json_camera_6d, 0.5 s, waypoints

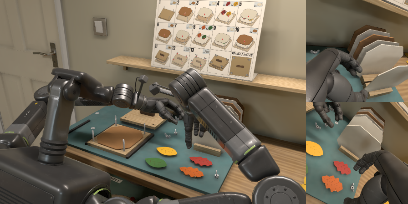R 123 107 819, 1 92 38, 49 -34 80, 60, tips 15 9 125, 24 84 125, 7 84 125, -10 41 66, -21 39 59. L 93 62 1032, 73 66 -18, -50 33 -80, 37, tips 15 -21 124, 24 -72 125, 7 -73 125, -10 -41 66, -21 -40 59. Base. Camera 578, -1 -92 -39
{"right": {"position": [0.123, 0.107, 0.819], "rotation": [-0.870, -0.182, 0.458, 0.493, -0.338, 0.802], "gripper": 0.060, "thumb": [0.015, 0.009, 0.125], "index": [0.024, 0.084, 0.125], "middle": [0.007, 0.084, 0.125], "ring": [-0.010, 0.041, 0.066], "little": [-0.021, 0.039, 0.059]}, "left": {"position": [0.093, 0.062, 1.032], "rotation": [0.467, -0.672, -0.574, -0.503, 0.332, -0.798], "gripper": 0.037, "thumb": [0.015, -0.021, 0.124], "index": [0.024, -0.072, 0.125], "middle": [0.007, -0.073, 0.125], "ring": [-0.010, -0.041, 0.066], "little": [-0.021, -0.040, 0.059]}, "base": [0.000, 0.000, 0.000]}

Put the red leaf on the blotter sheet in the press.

{"right": {"position": [0.123, 0.107, 0.819], "rotation": [-0.870, -0.182, 0.458, 0.492, -0.338, 0.802], "gripper": 0.060, "thumb": [0.015, 0.009, 0.125], "index": [0.024, 0.084, 0.125], "middle": [0.007, 0.084, 0.125], "ring": [-0.010, 0.041, 0.067], "little": [-0.021, 0.039, 0.059]}, "left": {"position": [0.099, 0.065, 1.032], "rotation": [0.465, -0.670, -0.579, -0.501, 0.340, -0.796], "gripper": 0.015, "thumb": [0.015, -0.032, 0.124], "index": [0.024, -0.060, 0.125], "middle": [0.007, -0.060, 0.125], "ring": [-0.010, -0.041, 0.065], "little": [-0.021, -0.040, 0.059]}, "base": [0.000, 0.000, 0.000]}
